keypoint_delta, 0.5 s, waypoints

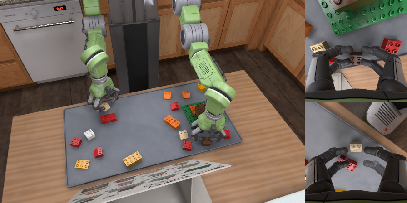R -200 767 633, 0 100 0, 67 0 75, 34, tips 18 -25 130, 18 25 131, -18 25 131, -18 -25 130. L 210 787 483, 0 100 0, 100 0 -5, 17, tips 18 18 129, 18 -15 128, -18 -21 131, -18 20 131. Base. Camera 806, 0 76 65, 100 0 0

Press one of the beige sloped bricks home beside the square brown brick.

R500500500503500503497500497t500500500i500500500m500501500r500500500 L501448528505499501494499497t500501502i500495502m500503500r500498500 B500500500
